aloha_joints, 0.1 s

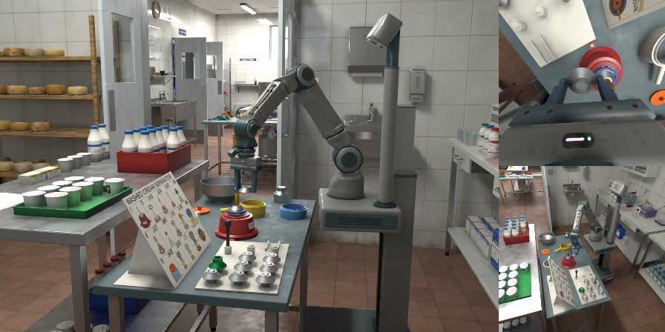R joints -3 28 42 107 -23 54 -12, 448 276 199, 0 0 -100, 92 -39 0, 57. Torso joints 467. Base. Camera 229 2030 609, 11 -98 -18, -99 -12 0
[-0.052, 0.485, 0.728, 1.863, -0.396, 0.941, -0.214, 0.52, 0.467, 0.000, 0.000, 0.000]

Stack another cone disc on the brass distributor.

[0.053, 0.466, 0.727, 1.839, -0.374, 0.977, -0.340, 0.47, 0.467, 0.000, 0.000, 0.000]
